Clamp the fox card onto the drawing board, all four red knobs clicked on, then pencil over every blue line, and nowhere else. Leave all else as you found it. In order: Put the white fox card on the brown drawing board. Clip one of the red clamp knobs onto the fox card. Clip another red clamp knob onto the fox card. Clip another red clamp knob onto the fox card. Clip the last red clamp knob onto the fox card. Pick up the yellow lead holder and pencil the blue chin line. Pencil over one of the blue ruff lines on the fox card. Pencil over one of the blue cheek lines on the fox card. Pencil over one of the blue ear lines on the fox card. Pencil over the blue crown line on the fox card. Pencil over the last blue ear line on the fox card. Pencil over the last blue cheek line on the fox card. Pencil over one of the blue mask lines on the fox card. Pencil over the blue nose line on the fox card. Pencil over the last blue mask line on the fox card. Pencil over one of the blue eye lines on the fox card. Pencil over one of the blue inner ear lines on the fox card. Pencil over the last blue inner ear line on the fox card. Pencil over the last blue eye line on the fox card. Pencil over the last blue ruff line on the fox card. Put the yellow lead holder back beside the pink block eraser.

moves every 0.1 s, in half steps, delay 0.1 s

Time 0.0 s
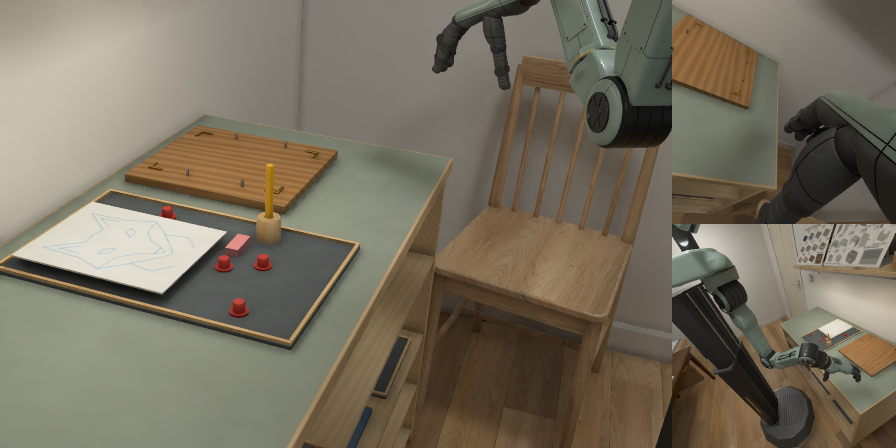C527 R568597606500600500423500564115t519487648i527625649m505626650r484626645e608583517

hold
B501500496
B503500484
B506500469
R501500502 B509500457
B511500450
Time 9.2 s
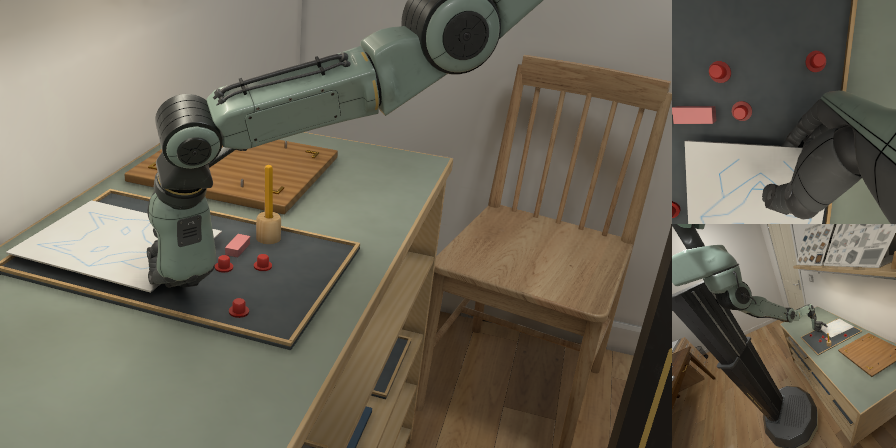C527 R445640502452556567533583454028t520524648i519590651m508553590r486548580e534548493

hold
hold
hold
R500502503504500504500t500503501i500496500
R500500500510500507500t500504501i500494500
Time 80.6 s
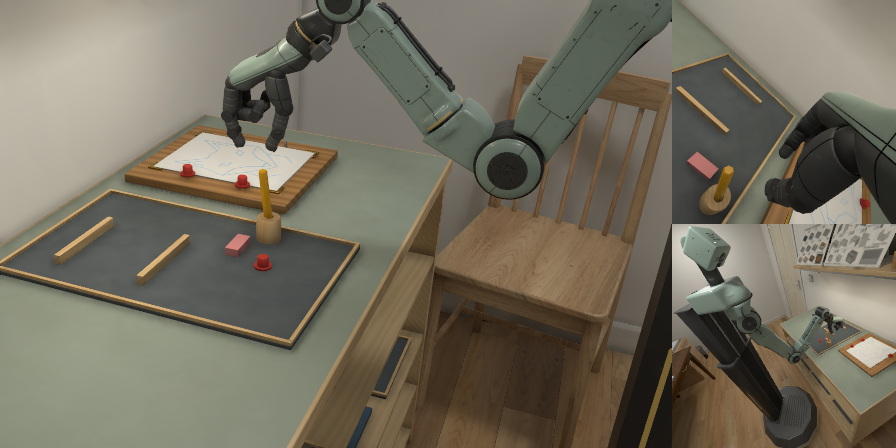C527 R475610538500600501401499515017t519530649i520582651m508552590r487549580e571606522

R520504390499482499500
R519528402497484497500
R516550425499488499500
R511566449497490500500
R507574467497494500500
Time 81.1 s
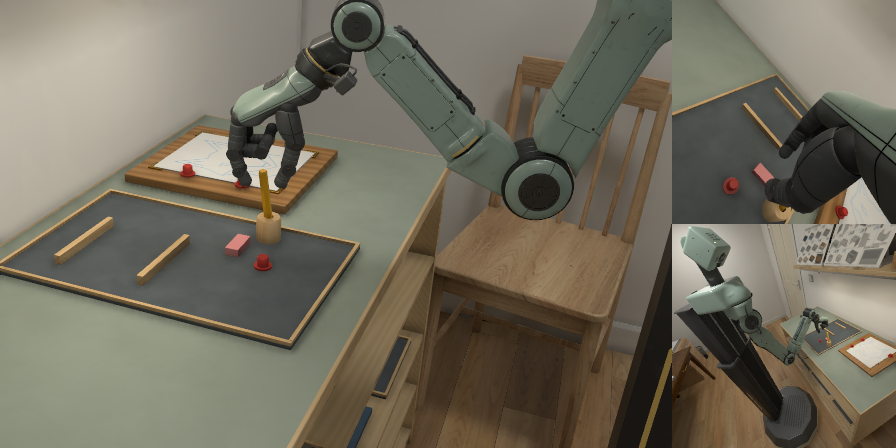C527 R480619515500600501400500502017t519530649i520582651m508552590r487549580e581610514

R504576482
R501572493
R500568497
R500550500
hold
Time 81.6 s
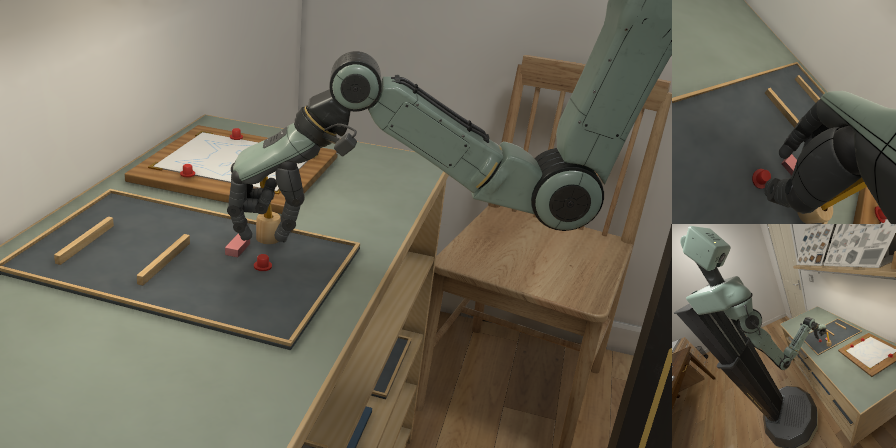C527 R480637512500600500400500501017t519530649i520582651m508552590r487549580e590612513

R500502500
R501500499
hold
hold
R501522501t500502500i500496500
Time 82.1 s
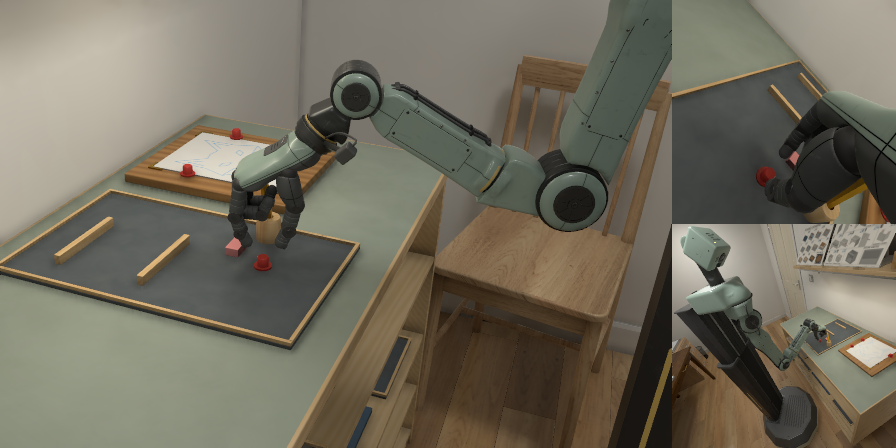C527 R480638512500600500400500501017t519530649i520582651m508552590r487549580e590612513

R501542501t500505500i501493500
R501538501t500505500i501493500
R500522500t500505500i501493500
R500512500t500504500i501493500
R500504500t500504500i501493500
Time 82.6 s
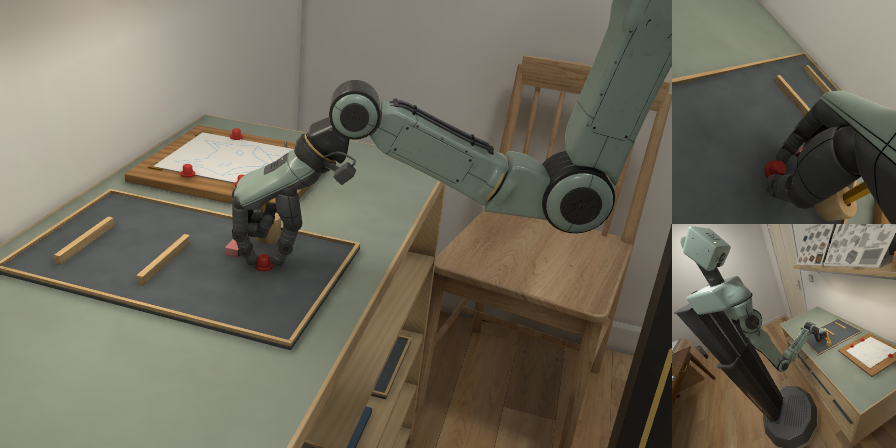C527 R480645512500600500400500501006t520537649i521572651m508552590r487549580e593613513

Rt499500500i500497499
Rt500505499i501494498m500500499r500500499
Rt501510497i501490496m500500496r500500496
R500494500t502514496i502488496
R500460500500498500500i502488496m500500496r500500496
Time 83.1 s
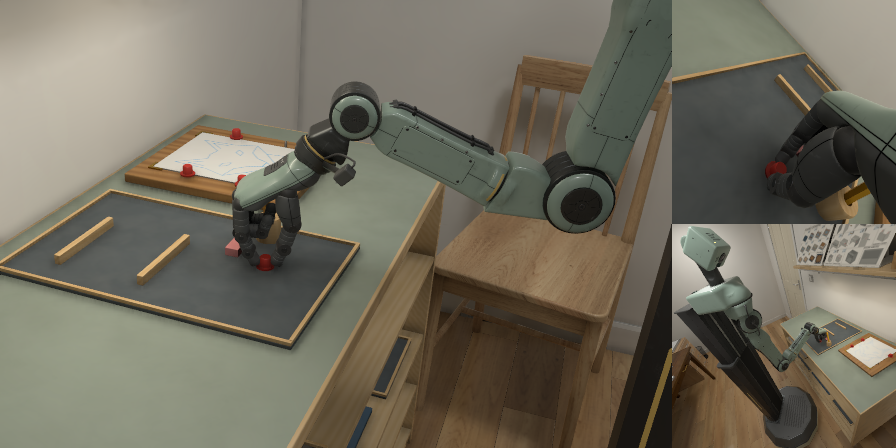C527 R480645512500600500400500501004t519538649i521569650m508552586r487549576e593613513

R499420501t502513496i502487496m500500496r500500497
R500392508m500500496r500500497
R500382520m500500496r500501497
R500384540501498499500
R498396561500494497500m500500496r500501497
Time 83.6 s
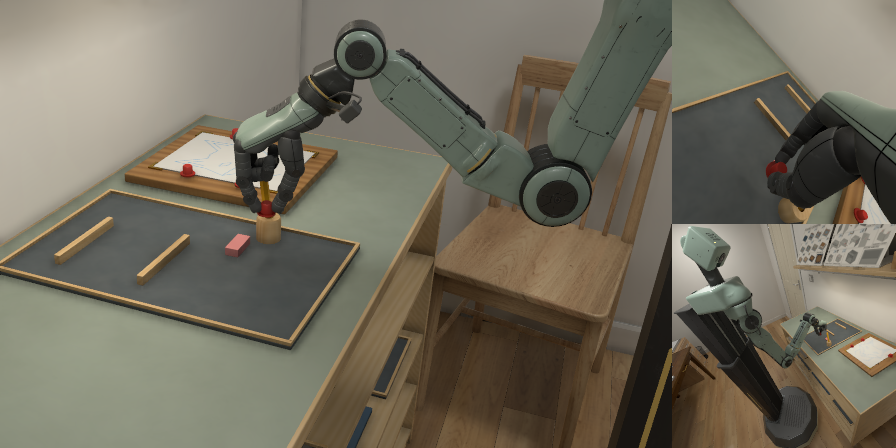C527 R480618517499600500400499499002t520539648i522568650m508552581r487549572e581610515

R498418586499492499500
R500442607500492500500m500500497r500501497
R503468619501490499500m500501498
R503490622501490499500
R501504623500490500500m500501499r500501499
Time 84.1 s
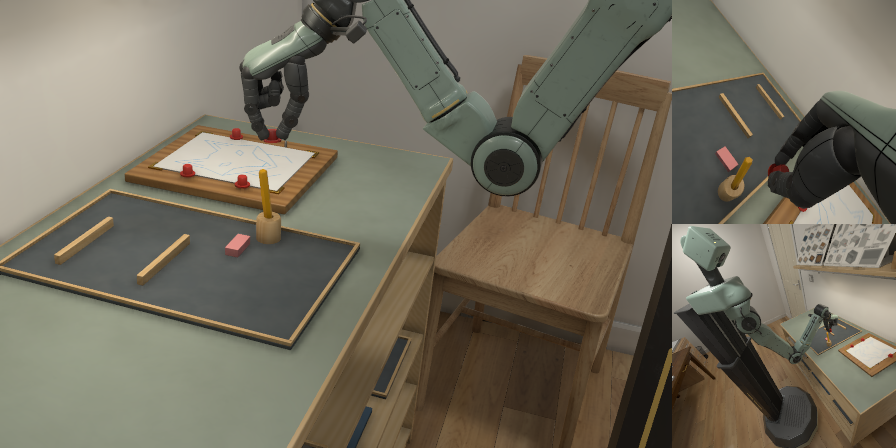C527 R481604546500600500400500491002t520540648i522568650m508553577r487551568e569604529

R498510623500490500500
R500512624500492500500
R501512623500492500500
R501512623503490500500
R500512622503490500500
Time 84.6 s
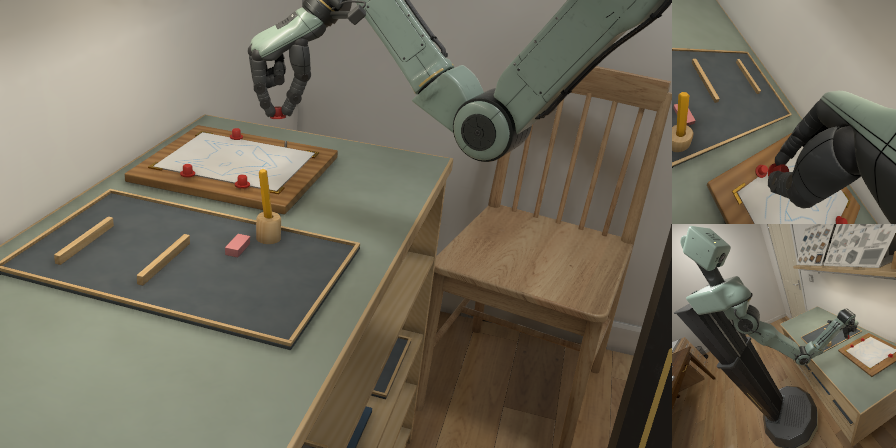C527 R481608580500600499402500481002t520540648i522568650m508554576r487552567e566598547

R501512620501492501500
R501512620501492501500
R501512617501492501500
R501514609503492500500
R500528596503492500500
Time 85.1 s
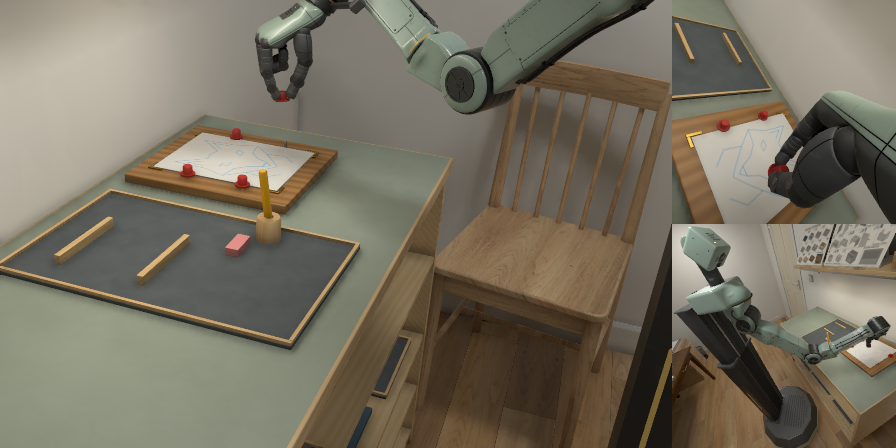C527 R481611613500600499404500473002t520540648i522568650m508554576r487552567e562584566

R501544581503494500500
R501556555
R499564530501498501500
R497562511
R499556501
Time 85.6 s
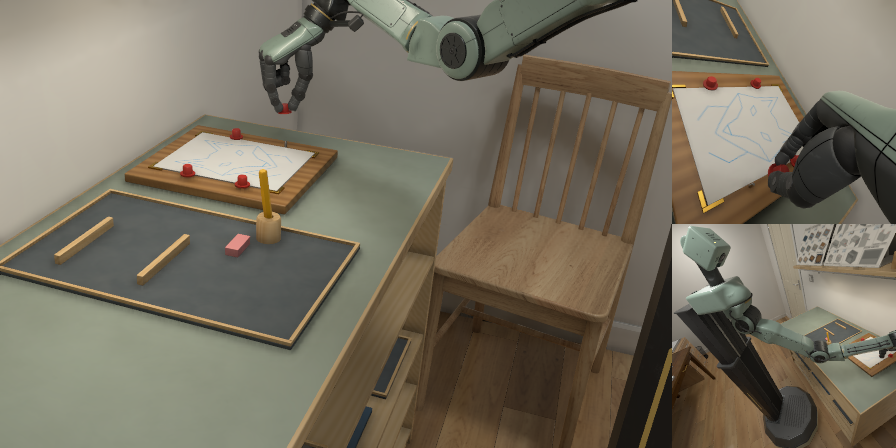C527 R481626627500600499405500469002t520540648i522568650m508554576r487552567e561577574

R500536500
Rt502510498i502490497m500500499
R500500500t502509498i501492497
R500500497t502505499i501495498
R500502497t501504499i500496499m500500501r500500501
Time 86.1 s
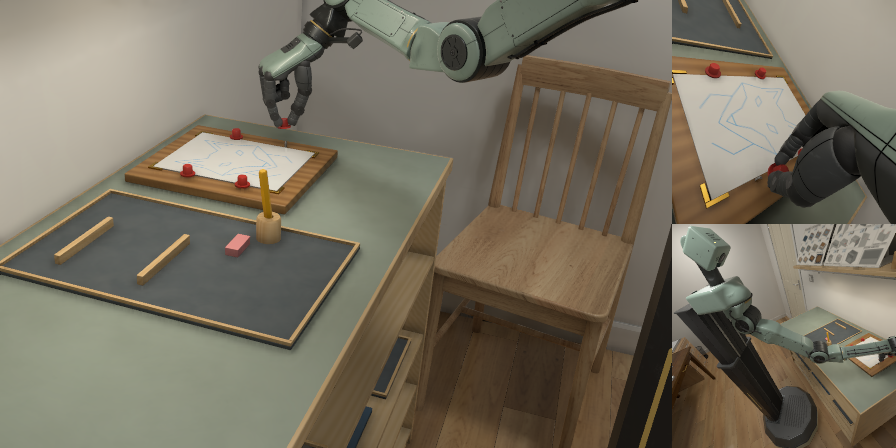C527 R481631627500600500405500469003t520539648i522568650m508554576r487552567e562578573

R503514494m500500502
R507530487r500499502
R506534489
R503526494
R500518500
